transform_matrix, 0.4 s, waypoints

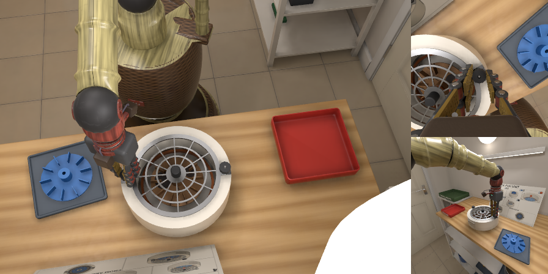R 616 178 117, 1 0 -100, -12 -99 0, 24. Camera 942 459 1025, -45 -12 -88, -25 97 0
matrix: 0.993 -0.116 0.006 0.616 -0.116 -0.993 0.003 0.178 0.006 -0.003 -1.000 0.117; gripper: 0.024

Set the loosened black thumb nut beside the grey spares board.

matrix: 0.692 0.722 0.000 0.616 0.722 -0.692 0.005 0.179 0.004 -0.003 -1.000 0.118; gripper: 0.017
